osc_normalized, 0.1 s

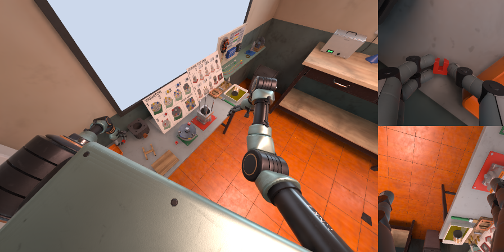R 637 -62 291, 9 2 -100, 2 100 2, 126, tips 0 -75 146, 12 74 147, -12 74 147. L 304 652 22, 4 -4 -100, -92 -38 -2, 17, tips 0 17 145, 12 -16 147, -12 -17 147. Base. Camera 119 32 854, 51 23 -83, 41 -91 0

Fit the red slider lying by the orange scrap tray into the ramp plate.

[0.000, 0.000, 0.000, 0.000, 0.000, 0.000, -1.00, 0.000, 0.000, 0.000, 0.000, 0.000, 0.000, 0.000, 0.000, 0.000, 0.000, -0.003, 0.076, -0.001, 0.001, -0.049, 0.98, 0.000, 0.000, 0.000, 0.000, 0.000, 0.000, 0.000, 0.000, 0.000, 0.000, 0.000, 0.000]
